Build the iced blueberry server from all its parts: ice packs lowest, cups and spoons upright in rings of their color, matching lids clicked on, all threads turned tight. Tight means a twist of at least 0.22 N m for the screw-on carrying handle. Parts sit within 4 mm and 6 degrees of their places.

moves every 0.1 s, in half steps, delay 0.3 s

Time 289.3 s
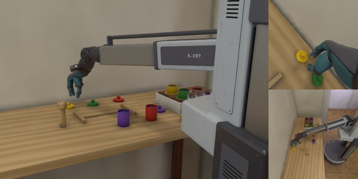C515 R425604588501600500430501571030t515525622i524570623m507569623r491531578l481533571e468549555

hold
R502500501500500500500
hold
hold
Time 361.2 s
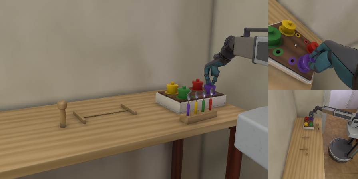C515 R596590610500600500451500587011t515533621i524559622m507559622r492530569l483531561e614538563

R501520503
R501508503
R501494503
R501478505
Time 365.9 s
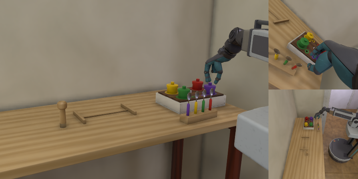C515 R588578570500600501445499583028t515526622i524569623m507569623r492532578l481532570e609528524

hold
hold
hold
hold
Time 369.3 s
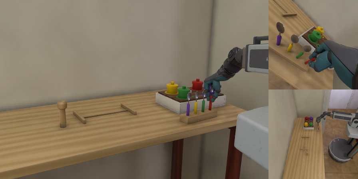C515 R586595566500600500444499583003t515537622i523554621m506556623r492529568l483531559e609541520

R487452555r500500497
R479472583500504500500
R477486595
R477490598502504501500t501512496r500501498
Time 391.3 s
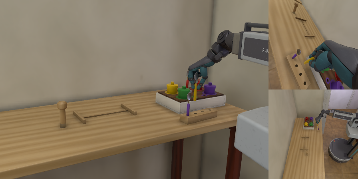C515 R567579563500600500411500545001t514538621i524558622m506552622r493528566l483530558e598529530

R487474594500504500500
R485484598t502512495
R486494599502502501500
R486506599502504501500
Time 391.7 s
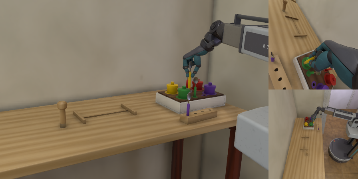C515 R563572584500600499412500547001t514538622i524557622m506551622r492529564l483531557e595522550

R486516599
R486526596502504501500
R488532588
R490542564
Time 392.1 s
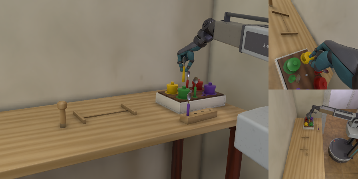C515 R559573608500600499413500549001t514539621i524558622m506551622r492529564l483531556e591523571

R494548538
R497532517
hold
R501500498500502500500
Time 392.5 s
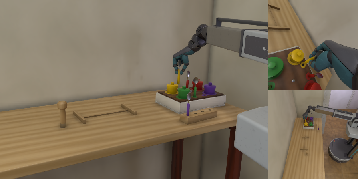C515 R557581620500600500413500550001t514539621i524558622m506551622r492529564l483531556e589530585

hold
hold
hold
hold
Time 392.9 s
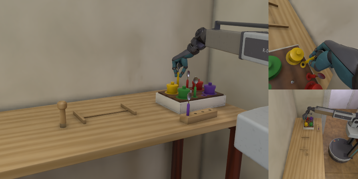C515 R557583620500600500414500551001t514539621i524558622m506551622r492529564l483531556e589532585

hold
R502512504i498490497m500497499
R506526506
R505530503
R502526501
R500516500
hold
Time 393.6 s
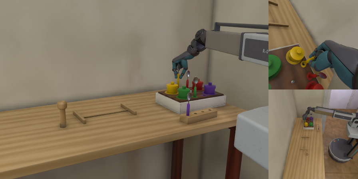C515 R558586621500600500414500550001t514538621i524557622m506551622r492529564l483531556e589535586

hold
hold
hold
hold
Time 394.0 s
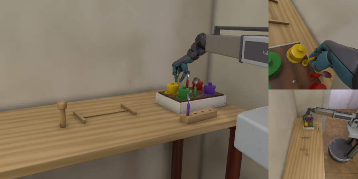C515 R558589621500600500414500550001t514538622i524557622m506551622r492529564l483531556e589537586

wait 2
R502510501
R502520501
R502522501
R502520501
R502514501
hold
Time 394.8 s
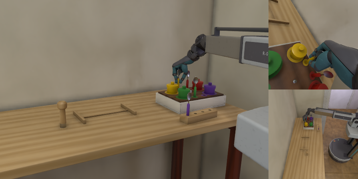C515 R558592621500600500414500550001t514538622i524557622m506551622r492529564l483531556e589540586

hold
Rt501506498i499495499m500499500
Rt500501500i500501500m500501500r500501500
R502502501500502500500t500499500r500501500
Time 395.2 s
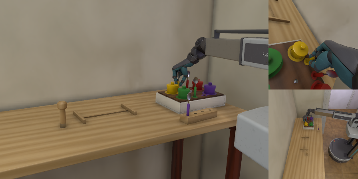C515 R558594621500600500414500551001t514538622i524557622m506551622r492529564l483531556e589541586

Rm500501500r500499500
Rt500499500i500501500m500501500r500499500
Rt500499500m500502500
Rt500495500i500505501m500507500l500500501
Rt501492500i500508501m500515501r499501506l500500502
R499486502t501498500i499502501m500509501
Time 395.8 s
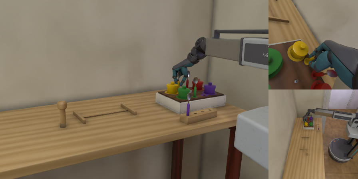C515 R558594621500600500414500551004t514536622i524559622m506552622r492529565l483531557e589542586

R500462500t501497500i499502500m500506500r500501506l500500508
R502444501t500496500i499503500m500504500r500501507l500501507
R502438501t500491500i500508500m500507500r500501506l500501507
R500436500t500491500i500509500m500508500r500501503l500500502
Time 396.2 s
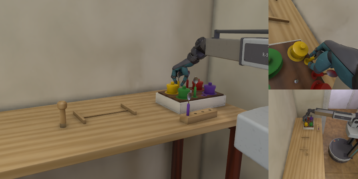C515 R558592621500600500414500551018t515531622i524564623m506564623r491529570l483531558e589538586

R500438500t500494500i500506499m500506500r500501503l500501506
R501446482500498500500t500502500i500499499m500499500
R502464450500494500500
R502484418500490500500i500497500
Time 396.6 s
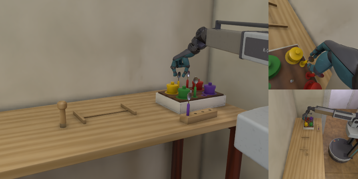C515 R558578621500600500414500551033t515523622i524572623m506571623r492531576l482531566e589526585

R502498402500488500500
R501504396500488500500
R501508396498488499500
R502508394497486501500
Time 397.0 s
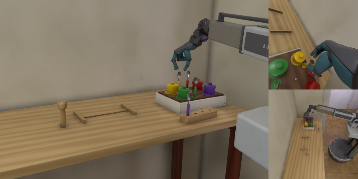C515 R558572608500600501412499547028t515526622i524570623m506569623r492531578l482532570e590522571

R500508393497486501500
R500508393498488499500
R501510396498488499500
R501514396498488499500
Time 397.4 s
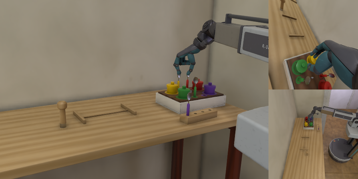C515 R559573585500600501407499538028t515526622i524569623m506569623r492531578l482532570e592524550

R501516399497488501500
R501520408499486502500
R500522428499484502500
R499520453498486499500
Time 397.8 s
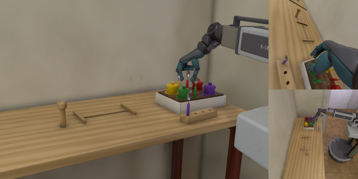C515 R559576561500600501405500530028t515526622i524569623m506569623r492531578l482532570e593526530

R499510481
hold
hold
hold
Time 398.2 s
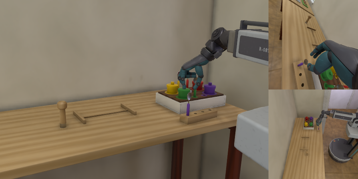C515 R559580547500600501402500520028t515526622i524569623m506569623r492531578l482532570e593529521

R502500501
hold
R503500502
hold
hold
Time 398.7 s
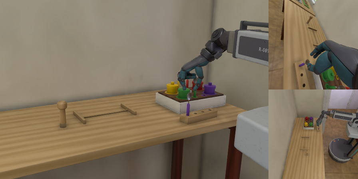C515 R559580547500600500402500520028t515526622i524569623m506569623r492531578l482532570e594529521

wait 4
R500528504
R499558506t500501500m500499500
R499572506t500504500i500497500m500496500
R500574504
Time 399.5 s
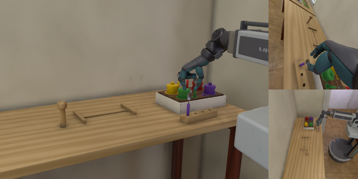C515 R559582547500600500402500520028t515526622i524569623m506569623r492531578l482532570e594531521

R501564503t500505500i500497500m500496500
R502548501t500504500i500497500m500496500
R502526501t500504500i500497500m500496500
Rt500504500i500497500m500496500
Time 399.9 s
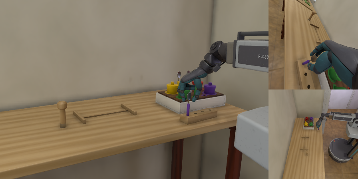C515 R559596548500600500402500520021t515529622i524567623m506565623r492531578l482532570e593543522

Rt500504500i500497500m500496500
R500500500t500504500i500496500m500496500
Rt500504500m500496500
Rt500504500i500496499m500496500
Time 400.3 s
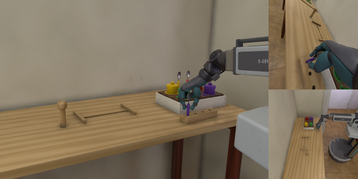C515 R559601548500600500402500520013t515534622i524564623m506561623r492531578l482532570e593546522

Rt500504500i500496499m500495500
Rt500499500m501500500
Rt500504498i500501500m500499499
Rt501510496i499499500m500497498r500499497l500500498
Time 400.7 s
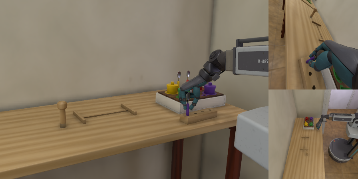C515 R559601548500600500402500520005t515538622i524560622m506557623r492531578l482532570e593546522

Rt502515494i499497499m499494497r500499496l501499496
Rt501513495i499494499
Rt501511495i499493498m499493497r500499496l502499496
Rt501510496m500495498r500499496l501500496
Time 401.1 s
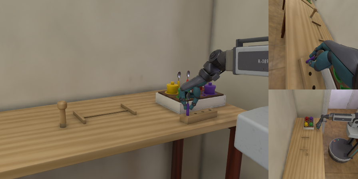C515 R559601548500600500402500520004t515539621i524561622m507556623r492531577l482532569e593546522

Rt501510496i498492498r500499496l501500496
Rm500498499r500499496l501499496
R501498503r500499496l501500496
R501486503
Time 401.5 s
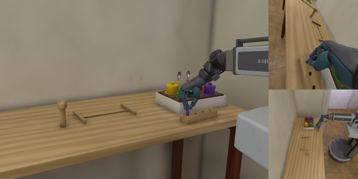C515 R559601548500600500402500520001t515541621i524560622m506553621r492530572l483531563e593546522

R501474503t502511496r500499496l500500497
R502468501
R502466501m500499500r500500496l500500498
R502462501t502509496i499493498
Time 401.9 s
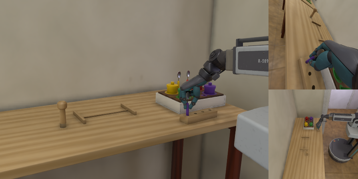C515 R559598548500600500402500520001t515540621i523560622m506553621r492529569l484531559e593544522

R501460503t501507497i499494498m500501500r500500497
R499476502r500500497
hold
R502500501
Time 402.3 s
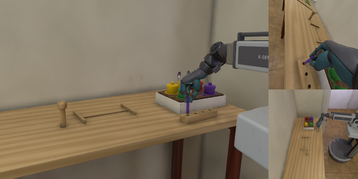C515 R559591548500600500402500520001t515540621i524560622m506553622r492528566l484531557e593537522

hold
B501499500
B508495500
B520487500
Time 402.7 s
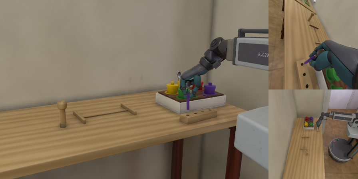C515 R559588548500600500402500520001t515541621i524560622m506554621r492528564l483531556e593536522

B531481500
B533480500
B526484500
B512492500
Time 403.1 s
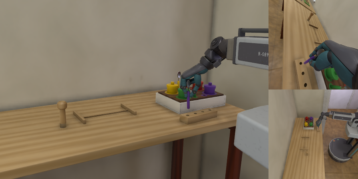C515 R560588554500600500402500520001t515541621i524560622m506554621r492528564l483531556e596536531

hold
hold
hold
hold
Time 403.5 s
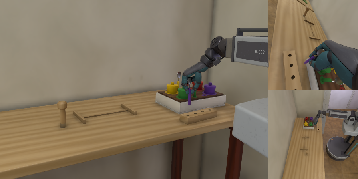C515 R563589565500600500402500520001t515541621i524560622m506554621r492528564l483531556e598536538

R513476521500506500500
R525448536500514500500
R534434545500516500500
R537430552500514500500t502508497i498492498
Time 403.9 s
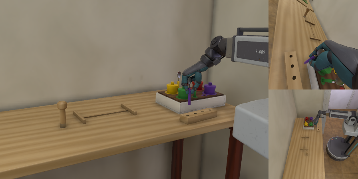C515 R564586566500600500402500522001t515541621i524560622m506554621r492528564l483531556e598535539

R538430557500514500500t503509497i498491498m500499500
R540432558500514500500t503510496i498490498m500498500
R544438560500516500500
R545454566500516500500
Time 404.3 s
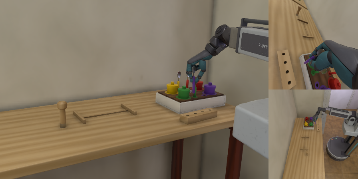C515 R570573575500600500405500532001t515541621i523560622m506554621r492528564l483531556e604522547

R545494566500516500500t502511496
R544536563500514500500
R535566551500510500500
R524580537501508498500
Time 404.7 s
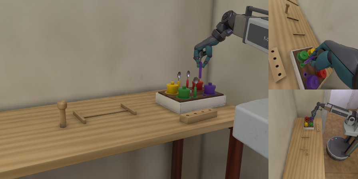C515 R580562589500600500410500543001t515540621i523559622m506553622r492528564l483531556e611515557

R515576522501506498500t503512495i499492498m500501500
R510562515
R507534509502502501500
Rt503509496i498493498
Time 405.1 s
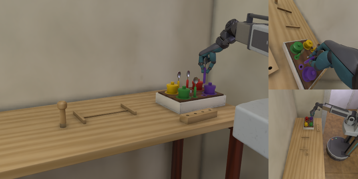C515 R587578599500600499413500550001t515540622i523559622m506553622r492528564l483531556e615528564

Rt503508497i498494498m501501501
Rt502507497
Rm501502501
hold
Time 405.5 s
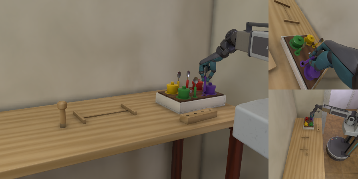C515 R588583600499600500414499550001t515540621i523559622m506553622r492528564l483531556e616532564

R499500502
hold
R499500502
hold
hold
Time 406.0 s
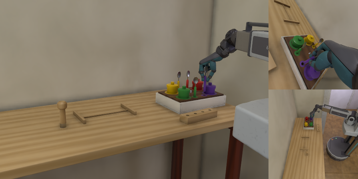C515 R587583600500600500414500550001t515540621i523559622m506553622r492528564l483531556e616532564

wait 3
R503514499
R503528499
R502530501
R500526500
R500514500
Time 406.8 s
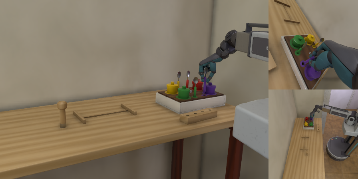C515 R588586600499600500414499550001t515540621i523559622m506553622r492528564l483531556e616534564

hold
hold
hold
hold
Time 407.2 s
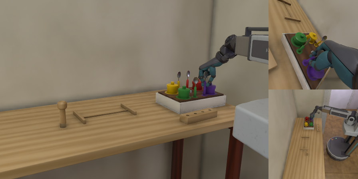C515 R588589599500600500414499550001t515540621i523559622m506553622r492528564l483531556e616537564

hold
R502512501
R502520501
R502524501
R502522501
R502512501
R500504500
